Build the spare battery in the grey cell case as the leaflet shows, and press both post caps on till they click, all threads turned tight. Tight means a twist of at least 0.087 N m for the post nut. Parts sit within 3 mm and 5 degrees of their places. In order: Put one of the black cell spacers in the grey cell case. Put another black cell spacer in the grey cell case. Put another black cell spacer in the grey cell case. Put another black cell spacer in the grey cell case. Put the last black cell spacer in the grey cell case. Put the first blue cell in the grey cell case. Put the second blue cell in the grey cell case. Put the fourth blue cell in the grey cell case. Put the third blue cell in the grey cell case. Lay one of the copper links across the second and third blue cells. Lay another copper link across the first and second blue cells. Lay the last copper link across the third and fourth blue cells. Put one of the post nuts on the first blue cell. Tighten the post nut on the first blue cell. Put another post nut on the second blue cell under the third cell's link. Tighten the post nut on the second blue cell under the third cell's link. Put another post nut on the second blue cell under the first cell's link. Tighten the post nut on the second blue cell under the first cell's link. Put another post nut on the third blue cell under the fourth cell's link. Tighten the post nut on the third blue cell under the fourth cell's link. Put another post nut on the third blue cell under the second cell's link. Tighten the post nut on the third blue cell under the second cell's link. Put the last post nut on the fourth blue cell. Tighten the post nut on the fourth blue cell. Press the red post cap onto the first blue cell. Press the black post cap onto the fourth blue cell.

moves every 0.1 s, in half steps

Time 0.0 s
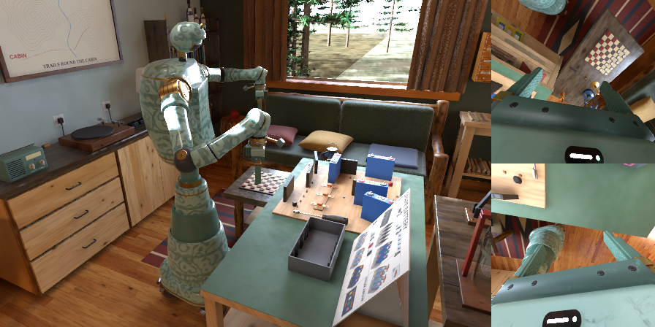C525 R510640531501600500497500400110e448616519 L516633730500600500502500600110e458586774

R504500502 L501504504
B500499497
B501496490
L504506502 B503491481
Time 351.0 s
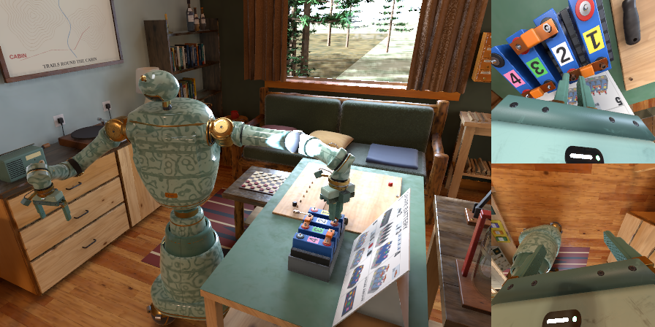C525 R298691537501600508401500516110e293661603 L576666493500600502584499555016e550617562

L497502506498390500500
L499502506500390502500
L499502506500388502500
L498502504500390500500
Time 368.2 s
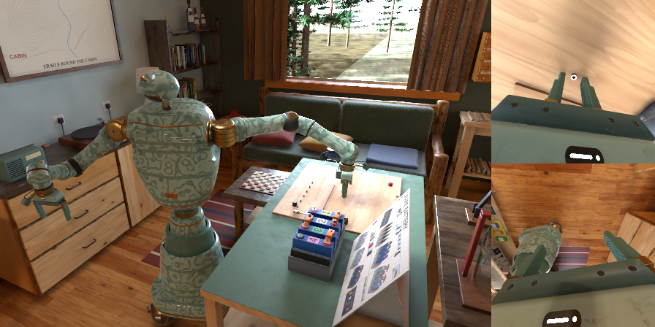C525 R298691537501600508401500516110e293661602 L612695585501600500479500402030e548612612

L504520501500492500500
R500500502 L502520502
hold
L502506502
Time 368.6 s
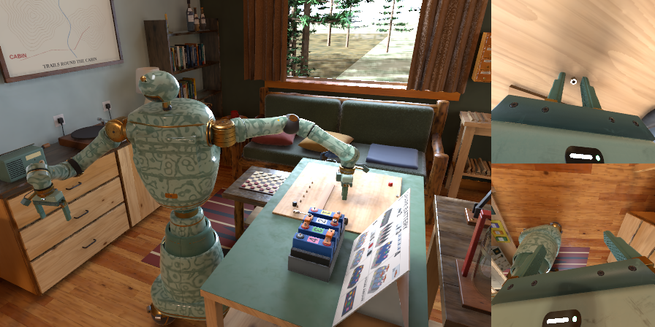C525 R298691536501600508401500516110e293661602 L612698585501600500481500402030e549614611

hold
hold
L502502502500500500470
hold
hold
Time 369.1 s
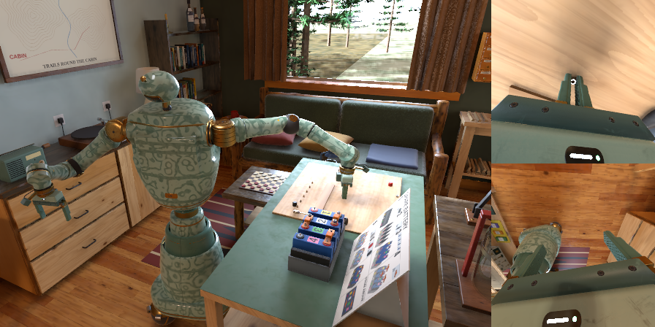C525 R298691537501600508401500516110e293661602 L612698585501600500481500402009e549614611

hold
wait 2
L500478498500498500500
L501454494500496500500
L504450484500486500500
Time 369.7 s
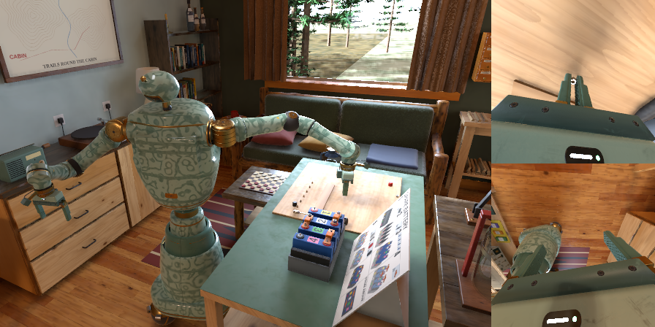C525 R298691537501600508401500516110e293661602 L612692584501600500483501401009e549611611

L506460469500474502500
L510466439500456502500
L511468415500440502500
L507466398500428500500
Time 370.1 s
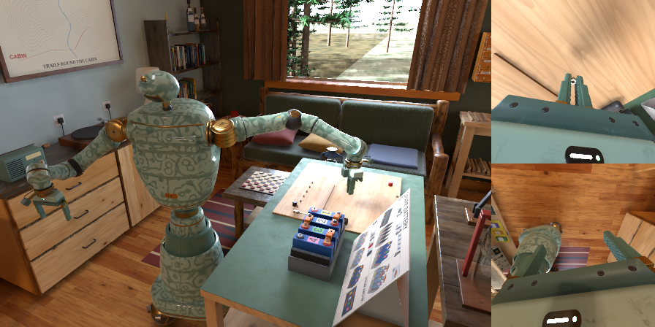C525 R298691537501600508401500516110e293661602 L614684569500600500519500402009e551607603

L504464392500424500500
L498464391500422500500
L492466388500420500500
L486466391500422500500
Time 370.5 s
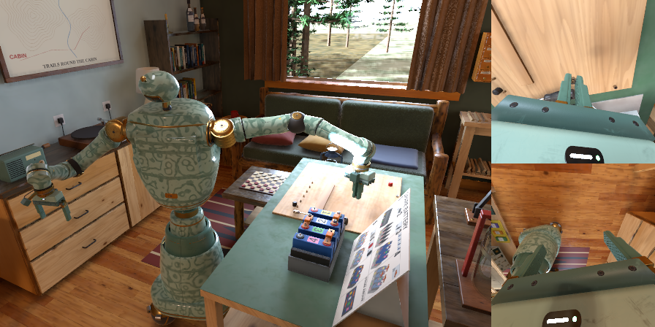C525 R298691536501600508401500516110e293661602 L613676546500600501569500428009e552605588

L478464392498420500500
L471464395498420500500
L465464399500420500500
L456464402500420500500
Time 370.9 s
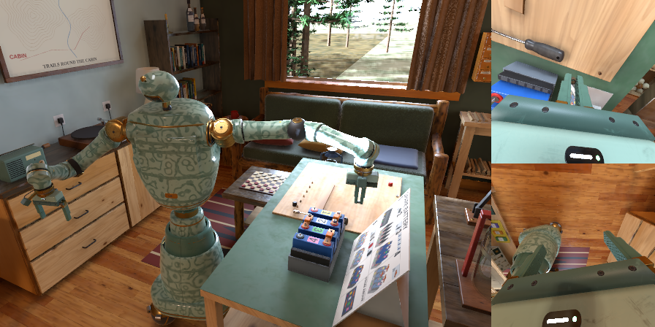C525 R298691537501600508401500516110e292661602 L606669523500600501598500478009e552608575

L452466405500420500500
L445466410498420500500
L439468411500420500500
L432474415500422498500e475528426
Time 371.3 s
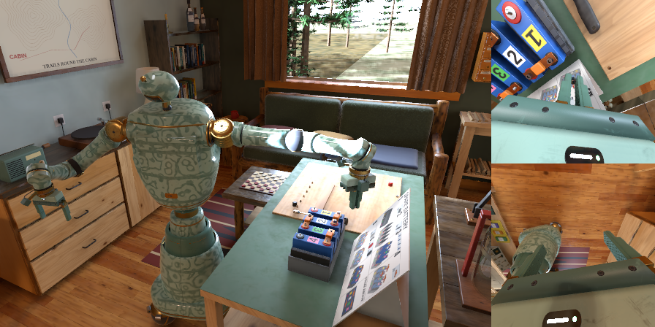C525 R298691537501600508401500516110e292661602 L595662503499600501594500535009e550616563

L424484414500420500500e471516430
L418492419498420500500
L419498427498424500500
L427502438500434500500
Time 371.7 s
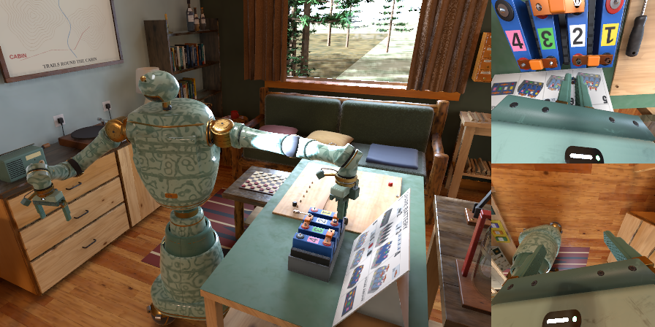C525 R298691537501600508401500516110e293661602 L578660485501600501561499579009e546618553

L439506454500448502500
L459518473498466500500
L475528489498480500500
L490520499500490502500
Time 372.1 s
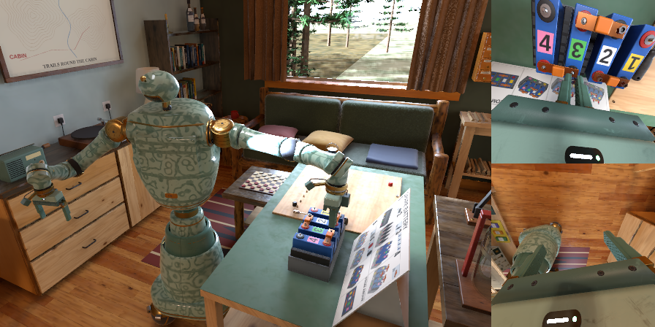C525 R298691537501600508401500516110e293661602 L571664480501600501542499591009e544620549

L498508504
L499502504
hold
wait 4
L497500506
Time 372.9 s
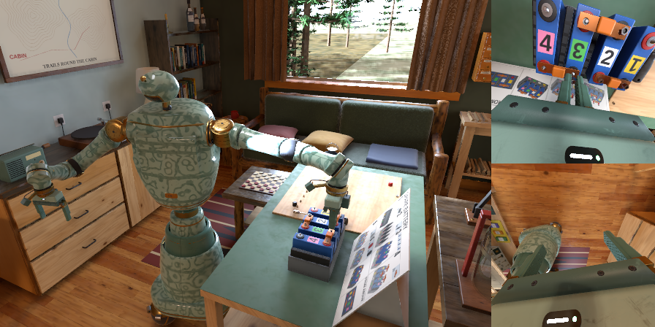C525 R298691537501600508401500516110e293661602 L571664479500600501541499591009e543620548

L497500508
L497500508
hold
hold
L498500504
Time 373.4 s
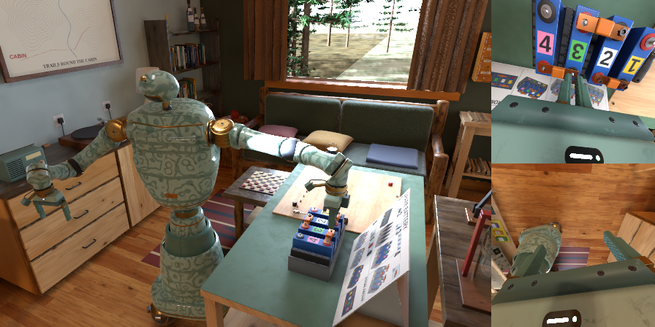C525 R298691536501600508401500516110e293661602 L570664480500600501541499591009e544620549

L498500504498500498500
L496500503
L498504504498500498500
L498508504
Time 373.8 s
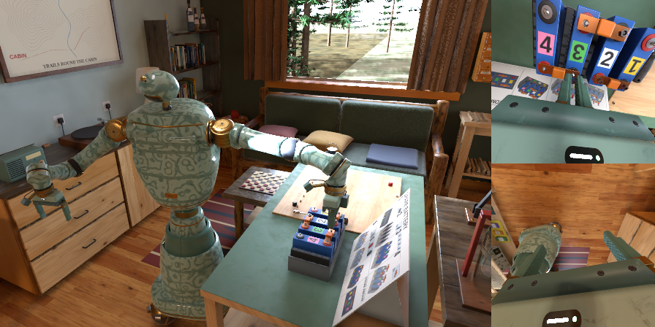C525 R298691537501600508401500516110e293661602 L570665479501600500541500591009e544620549

L499510504
L499510504
L498510504
L498508504
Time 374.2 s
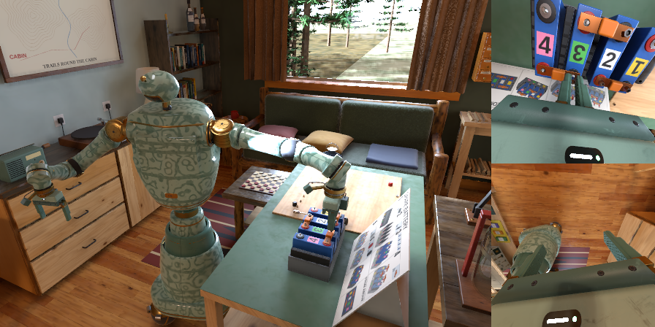C525 R298691536501600508401500516110e293661602 L570667479501600500541499591009e544621550

hold
L499504506
L497506506
hold
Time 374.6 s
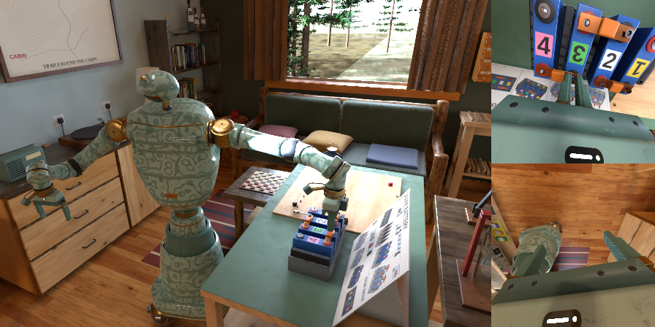C525 R298691537501600508401500516110e293661602 L570667480501600500542500591009e544621550

L499504504
hold
L499504504
hold
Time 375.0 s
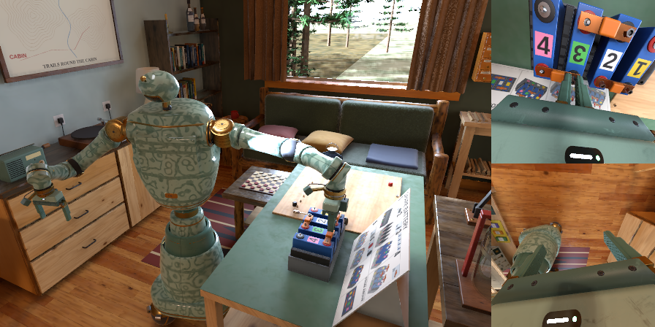C525 R298691536501600508401500516110e293661602 L570668479501600500542499591009e544621550

L497504506
L498504504
hold
L497500506
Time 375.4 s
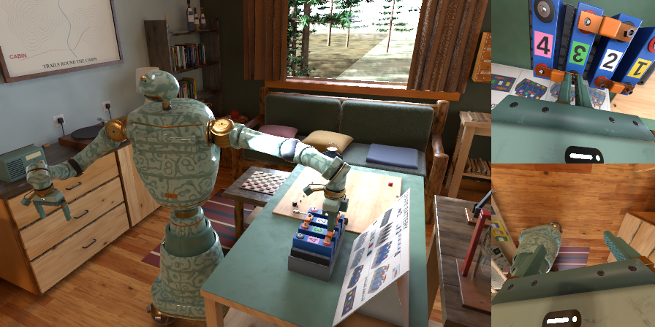C525 R298691537501600508401500516110e293661602 L570668479501600500541499591009e544621550

hold
hold
hold
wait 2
L498500504500546500500
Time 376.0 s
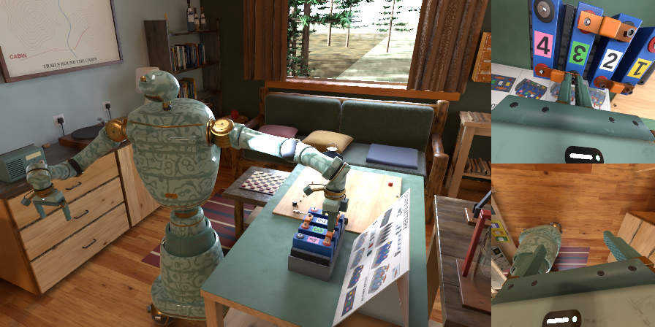C525 R298691536501600508401500516110e293661602 L570668479501600500544499590009e545621550

L498500504500590500500
L498500504498610500500
L498500504498612500500
L496500503498612500500
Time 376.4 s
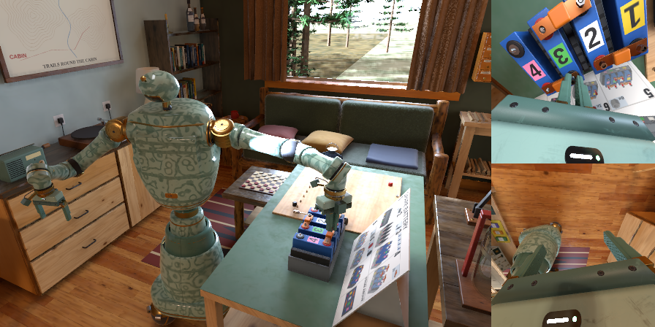C525 R298691536501600508401500516110e293661602 L570668480501600499595500531009e545622550

L496500503500614500500
L496500503500612500500
L496500503498612500500
L494500503498614500500
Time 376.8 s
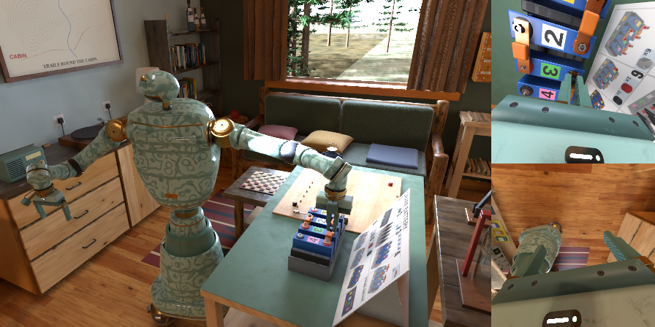C525 R298691536501600508401500516110e293661602 L571668480500600499588499452009e544623550

L494500503500612500500
L493500505500614502500
L493500505500614502500
L493500505500614500500
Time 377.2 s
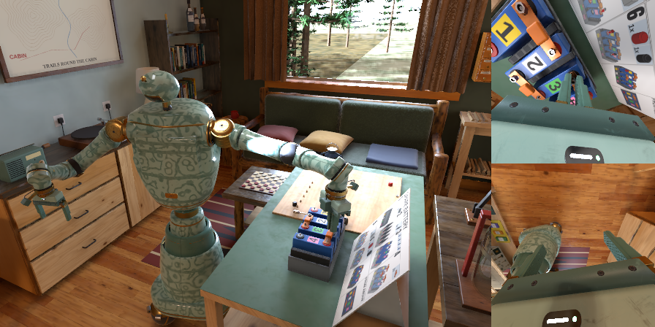C525 R298691536501600508401500516110e293661602 L571668479499600500525500403009e543624548

L493500507500614500500
L493500507500614502500
L493500507500612502500
L493500507500612500500
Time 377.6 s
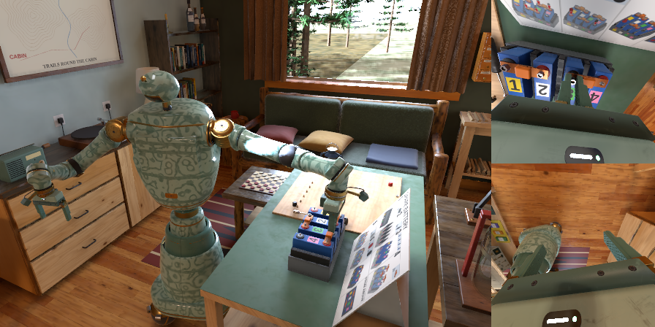C525 R298691536501600508401500516110e293661602 L570668479499600501446500416009e542626547

L493500509500614500500
L493500509500612500500
L495500509500606500500e490504483
L495498509502568502500
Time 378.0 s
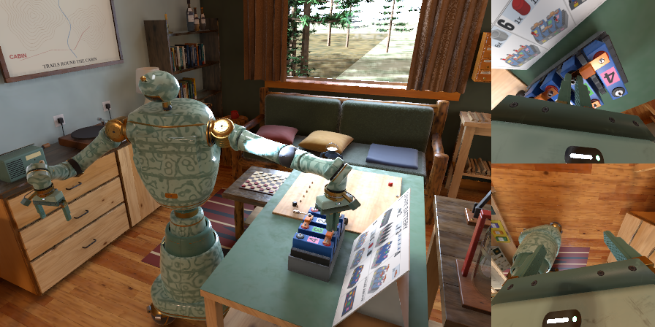C525 R298691536501600508401500516110e293661602 L570668479500600501403500477009e542627547

L495496509502524502500
hold
L495496509500500500500
hold
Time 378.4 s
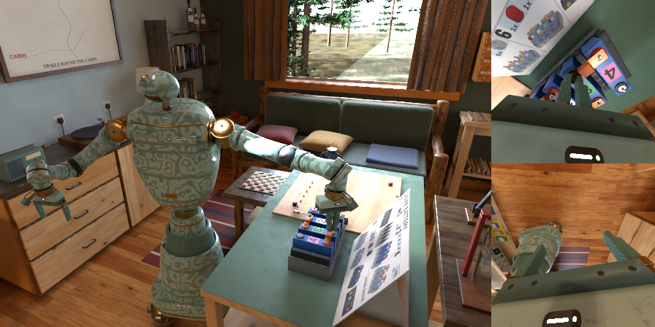C525 R298691536501600508401500516110e293661602 L570668479500600501402500482009e542627547

hold
L497498508500500500500
hold
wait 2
L497500506500500500500
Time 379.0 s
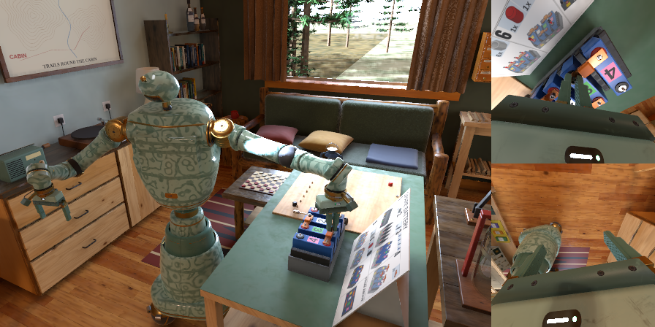C525 R298691536501600508401500516110e293661602 L570668479500600501401501483009e542627547

hold
hold
hold
L497498508498498500510
L497498508498498500503
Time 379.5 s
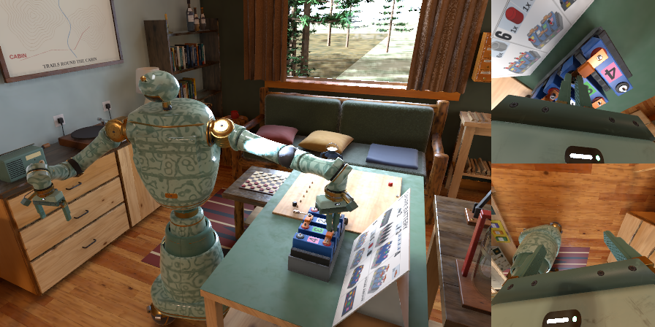C525 R298691536501600508401500516110e293661602 L570668479500600501401501483017e542627547

L497496508500498500500
L497488508
L497480508502486502500
L497482508500448502500
